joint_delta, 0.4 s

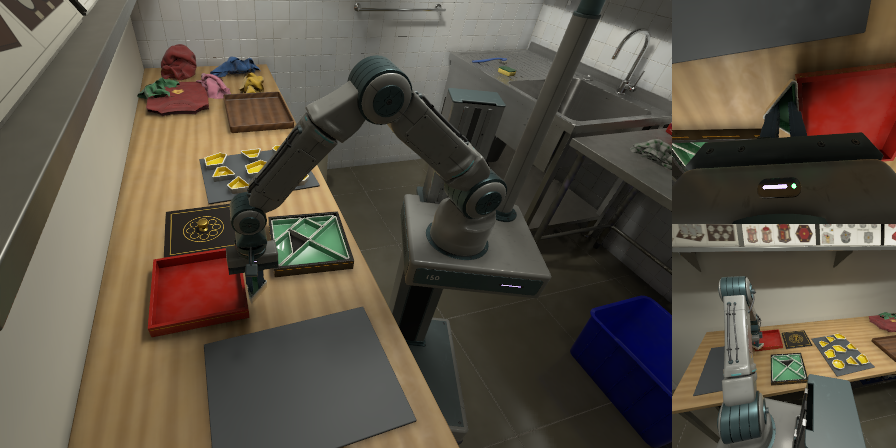R joints 69 43 -1 98 1 39 -91, 247 -505 84, 0 -1 -100, 35 -94 1, 13. Torso joints 601. Base. Camera 839 -302 802, -77 -2 -64, -8 99 6

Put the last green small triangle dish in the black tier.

R618442504628497433406505 B500500500
